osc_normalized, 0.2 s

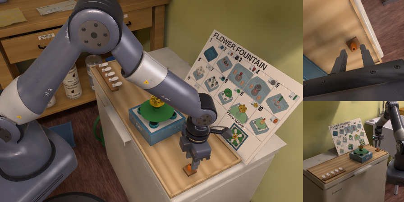R 349 -413 67, 0 0 -100, -67 -74 0, 34. Base. Camera -121 -560 746, 63 40 -67, 54 -84 0

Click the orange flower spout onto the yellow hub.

[-0.008, 0.004, -0.138, 0.000, 0.000, 0.000, 0.38, 0.000, 0.000, 0.000]
